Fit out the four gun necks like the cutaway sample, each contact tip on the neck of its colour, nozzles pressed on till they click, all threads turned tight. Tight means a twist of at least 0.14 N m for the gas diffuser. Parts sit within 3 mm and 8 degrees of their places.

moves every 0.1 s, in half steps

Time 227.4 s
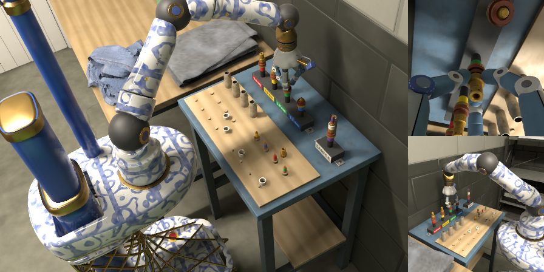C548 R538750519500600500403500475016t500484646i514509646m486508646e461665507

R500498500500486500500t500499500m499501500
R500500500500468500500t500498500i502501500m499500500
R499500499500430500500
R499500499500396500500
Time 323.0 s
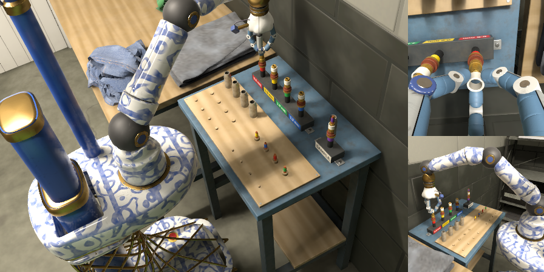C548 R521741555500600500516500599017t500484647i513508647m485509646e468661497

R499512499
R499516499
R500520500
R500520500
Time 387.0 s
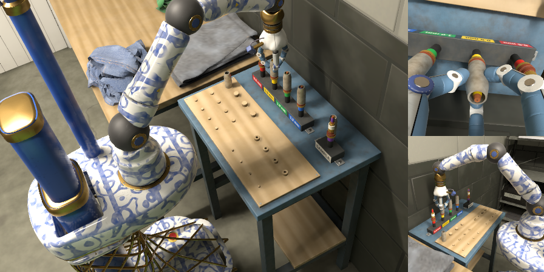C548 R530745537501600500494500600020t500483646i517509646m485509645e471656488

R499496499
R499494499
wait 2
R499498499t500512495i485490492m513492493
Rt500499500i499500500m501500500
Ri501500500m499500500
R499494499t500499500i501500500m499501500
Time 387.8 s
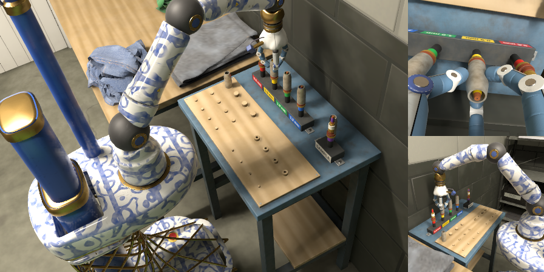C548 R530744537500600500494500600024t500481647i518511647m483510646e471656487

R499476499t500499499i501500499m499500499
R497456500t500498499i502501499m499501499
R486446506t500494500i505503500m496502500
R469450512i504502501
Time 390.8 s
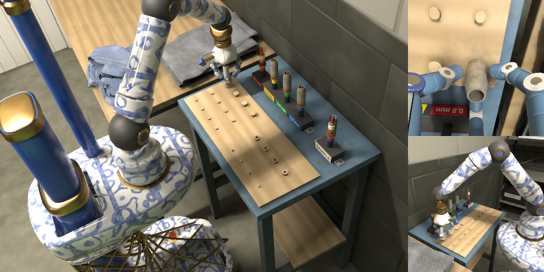C548 R489765552500600500500500600037t500474646i523513647m477513647e455653498

hold
Rt500504500i495498500m504497500
Rt500504500i496498500m504498500
Rt500504500i496498500m504498500
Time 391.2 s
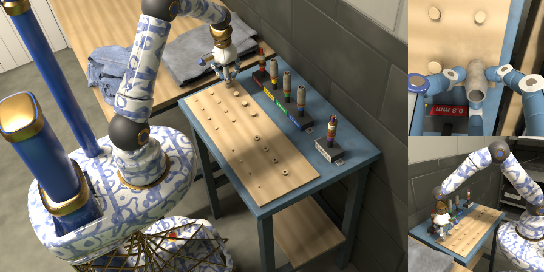C548 R489765552500600500500500600027t500479646i518510647m481510647e455653498

Rt500504500i499500500m504498500
Rt500503499i494497498m505497498
Rt500512494i483490491m516491491
Rt500516492i477487486m521488487
Rt500516492i479488487
R500492500
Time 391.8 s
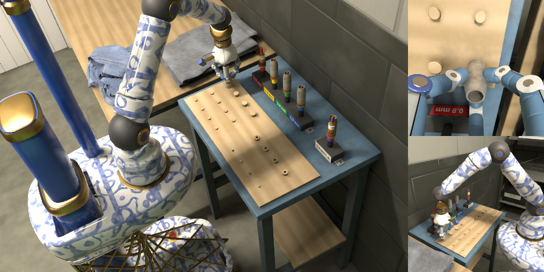C548 R489765552500600500500500600021t500481646i516509646m484509646e455653498

R500482500
R500468500
R500458500
R504442501t500516492i479488487m521488487
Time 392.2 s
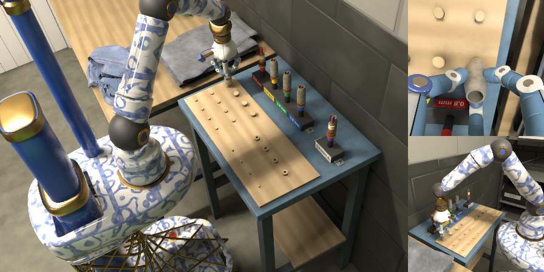C548 R489759552500600500500500600021t500481646i516509646m484509646e454651496

R513424501t500518490i477486484m524486484
R530410503t500521489i474485482m526485482
R548406504t500521488i473484481m527484481
R565410507
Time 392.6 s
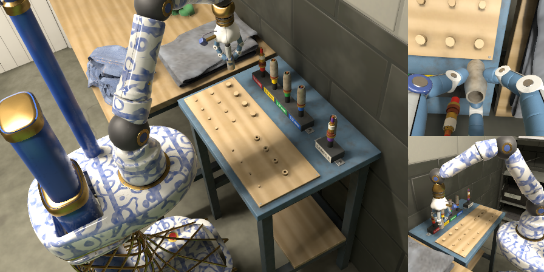C548 R495742553501600500500500600021t500482646i515509646m484509646e453648491

R575416508t500521488
R585426509
R595436510
R586468508
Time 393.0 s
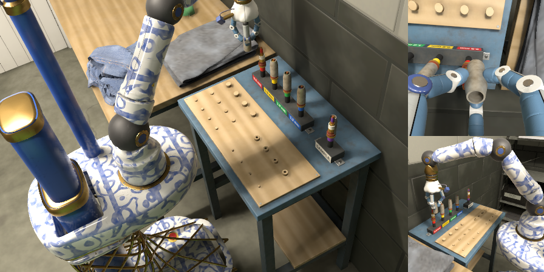C548 R512726554500600500501500600020t500482646i515509646m484509646e461653493

R564512505500500500500
R538542503
R516548501
R503536500
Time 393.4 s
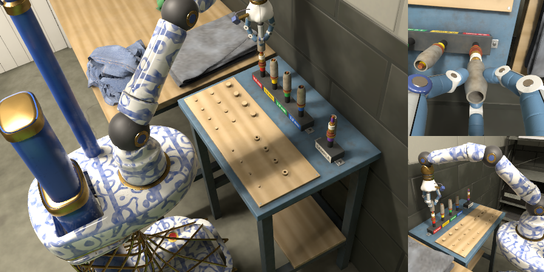C548 R521731555500600500501500600020t500482646i515509646m484509646e467659496

hold
R500504500
hold
hold
R499502499
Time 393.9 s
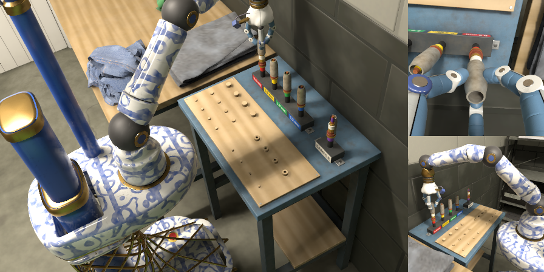C548 R521734555500600500501500600020t500482646i515509646m484509646e467660496

R499504499
R499508499
R499510499
R499512499
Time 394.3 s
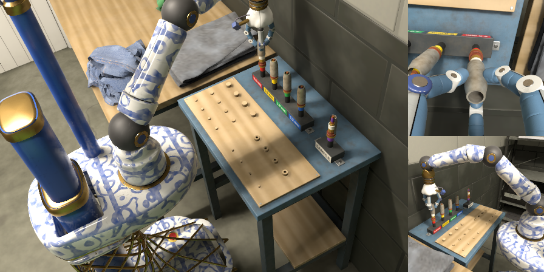C548 R521735555500600500501500600020t500482646i515509646m484509646e467659496

R500512500
R500516500
R500520500m526483481
R499522499
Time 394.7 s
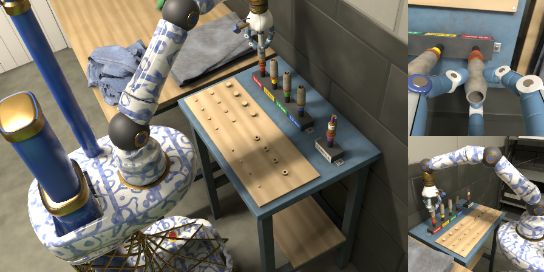C548 R521738555500600500501500600020t500482646i515509646m484509646e468660496

R499522499
R500522500
R501522499
R501526499
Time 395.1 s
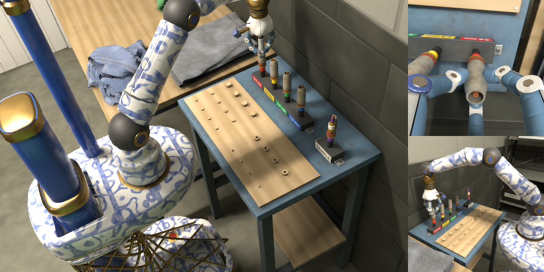C548 R521743555500600500501500600020t500482645i515509646m484509646e468661497

R500526500
R499524499
hold
Rt500521489i474485483
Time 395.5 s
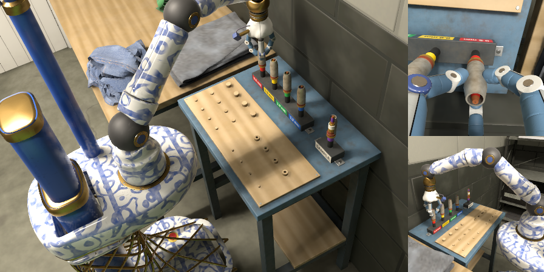C548 R520745555500600500501500600020t500482645i515509645m484509646e468661497

hold
R501512499
R501504499
R501496499
R501494499
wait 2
R501498499t500511495i486492492m514491492
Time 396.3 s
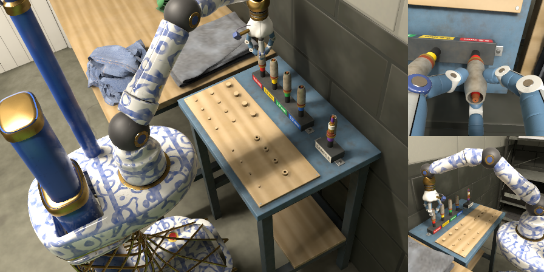C548 R520745555500600500501500600020t500481645i515509646m484509646e468661497

Rt500500499i499500500m501500500
Rt500499500i501500500m499500500
Rt500499500i501501500m499500500
R500500500t500498500i501500500m499500500
Rt500497500i501501500m498501500
Rt500491500i508505499m491505499
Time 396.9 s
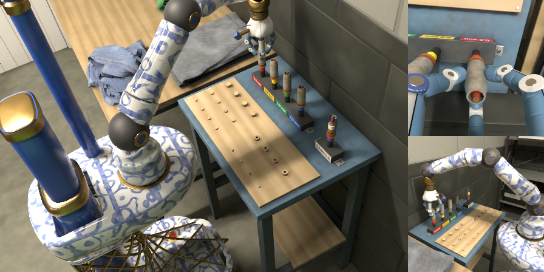C548 R521744555500600500501500600026t500479646i518510647m482510646e468661497

Rt500486501i516509499m487507500
Rt500486501i514508500m487507501
Rm491505501
hold
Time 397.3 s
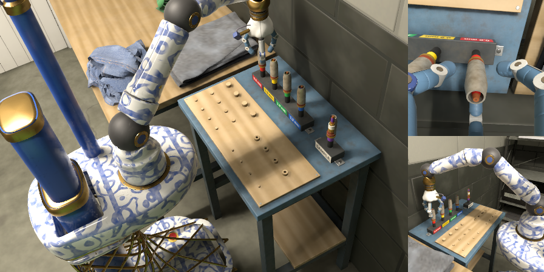C548 R521744555500600500501500600057t500463647i532519646m469518647e468661497

hold
hold
R500498500
R500486500
R500466500
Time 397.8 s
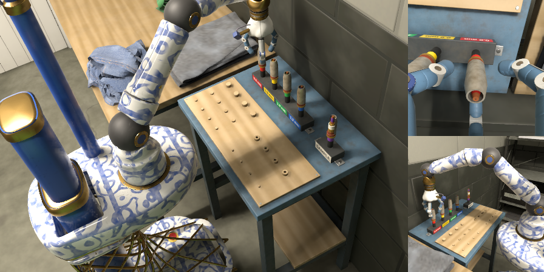C548 R521744555500600500501500600060t500462647i533519646m467519647e468661497

R497444497
R493426496
R480418489
R458418480
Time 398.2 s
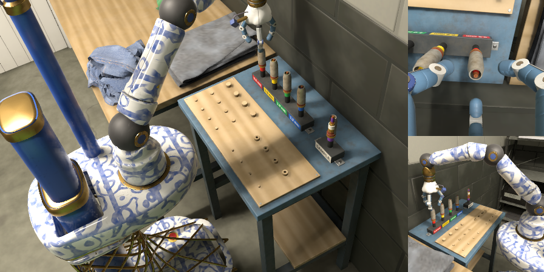C548 R519730554500600500501500600060t500462647i533519646m467519647e465656494

R437422470
R426428465
R424438464
R427448464
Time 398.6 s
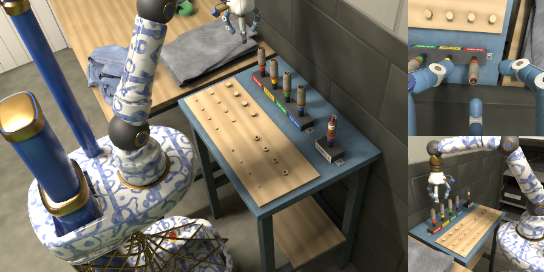C548 R505715547501600501501499600060t500462647i533519646m467519647e454644485

R437468468
R448490476
R467502485
hold
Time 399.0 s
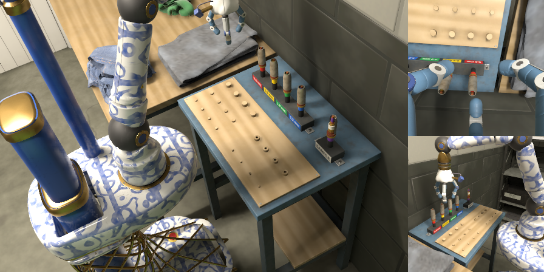C548 R494711542501600500501500600060t500462647i533519646m467519647e446638478

R497502497
hold
hold
hold
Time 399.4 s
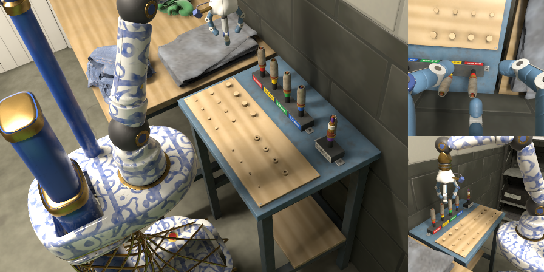C548 R494712542500600500501500600060t500462647i533519646m467519647e446638478

hold
hold
hold
hold
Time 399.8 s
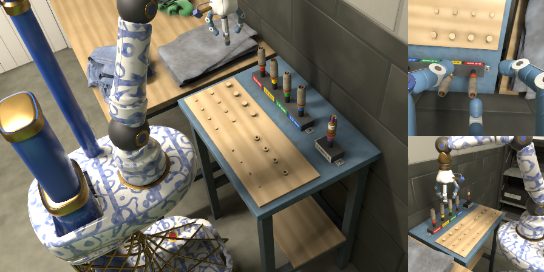C548 R494712542500600500501500600060t500462647i533519646m467519647e446638478

hold
hold
hold
hold
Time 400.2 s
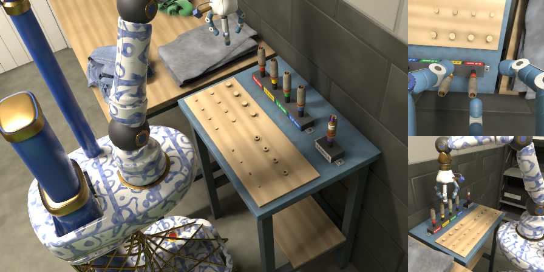C548 R494712542500600500501500600060t500462647i533519646m467519647e446638478

done
